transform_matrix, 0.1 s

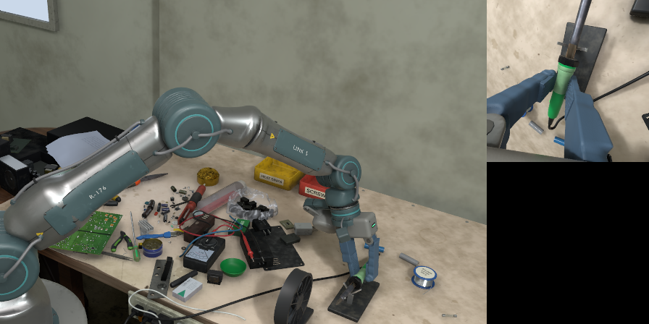R 765 7 785, 20 -30 -93, -62 70 -36, 21. Camera 187 -929 1590, 26 85 -45, 96 -27 6
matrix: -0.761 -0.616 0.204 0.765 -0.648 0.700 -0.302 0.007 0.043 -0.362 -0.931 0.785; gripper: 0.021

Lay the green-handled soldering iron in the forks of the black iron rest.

matrix: -0.748 -0.658 0.088 0.764 -0.660 0.724 -0.201 0.009 0.069 -0.209 -0.976 0.786; gripper: 0.009
